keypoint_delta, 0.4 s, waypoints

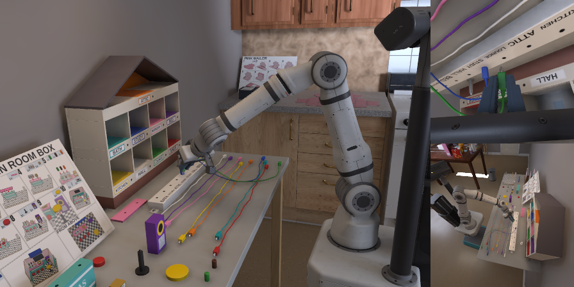R -122 473 1215, -47 69 55, -80 -7 -60, 11. Base. Camera 562, -1 31 95, 100 3 0

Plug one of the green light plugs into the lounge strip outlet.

R487524517474472508494477518 B500500500
